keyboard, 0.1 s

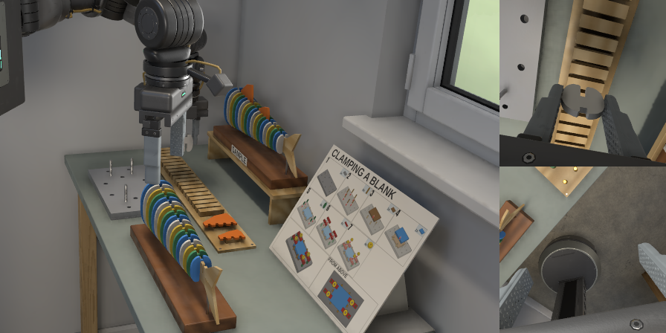R -100 393 995, 0 100 0, -19 0 -98, 110. L -135 683 1901, 1 100 0, 92 -1 38, 41. Base. Camera 835, 2 37 93, 100 -7 0

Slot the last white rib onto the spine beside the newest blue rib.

L> d3 r3 s24 x6
